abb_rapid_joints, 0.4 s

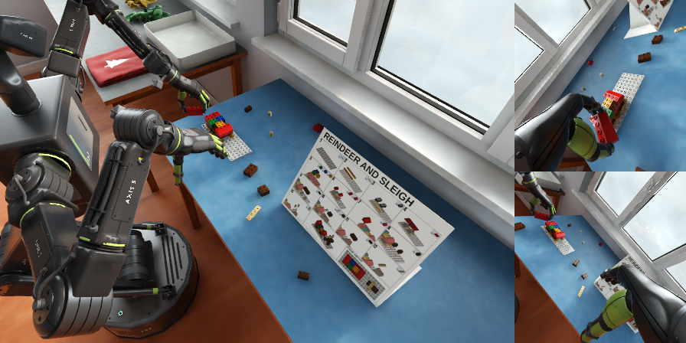R joints 108 72 -69 121 103 -83 19, 381 -244 336, 0 0 -100, 83 56 0, 96, tips 15 -12 123, 21 106 124, 4 106 125, -13 107 122, -28 104 102. L joints -34 128 15 129 56 -29 73, 427 254 128, -1 -1 -100, -97 25 0, 57, tips 15 -11 125, 24 -84 126, 6 -84 125, -10 -43 56, -22 -42 51. Torso joints 327. Base. Camera 380 -759 875, 18 63 -75, 95 -30 -2
T_ROB_R: MoveAbsJ [107.6,72.3,-69.5,120.9,103.0,-83.5,19.3], vmax, fine, tool0;
T_ROB_R: g_MoveTo 96.0;
T_ROB_R: Set_thumb [15.0,-12.0,123.1];
T_ROB_R: Set_index [21.1,105.7,124.2];
T_ROB_R: Set_middle [4.0,106.3,125.3];
T_ROB_R: Set_ring [-12.5,106.7,121.6];
T_ROB_R: Set_little [-28.1,104.4,102.2];
T_ROB_L: MoveAbsJ [-34.0,128.2,14.5,128.6,55.7,-28.8,73.1], vmax, fine, tool0;
T_ROB_L: g_MoveTo 57.4;
T_ROB_L: Set_thumb [15.3,-11.5,124.6];
T_ROB_L: Set_index [23.8,-84.0,125.6];
T_ROB_L: Set_middle [5.9,-83.9,125.2];
T_ROB_L: Set_ring [-9.9,-43.2,55.7];
T_ROB_L: Set_little [-21.7,-41.8,50.6];
Set_torso [327.3];
Set_base [0.0,0.0,0.0];

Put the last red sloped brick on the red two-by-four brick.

T_ROB_L: MoveAbsJ [-44.0,129.9,23.6,124.0,51.7,-40.7,90.1], vmax, fine, tool0;
T_ROB_L: g_MoveTo 42.5;
T_ROB_L: Set_thumb [18.1,-46.6,116.5];
T_ROB_L: Set_index [23.4,-66.0,123.6];
T_ROB_L: Set_middle [6.1,-65.3,121.3];
T_ROB_L: Set_ring [-10.0,-43.5,55.6];
T_ROB_L: Set_little [-21.4,-41.8,50.5];
Set_base [-0.2,0.0,0.0];
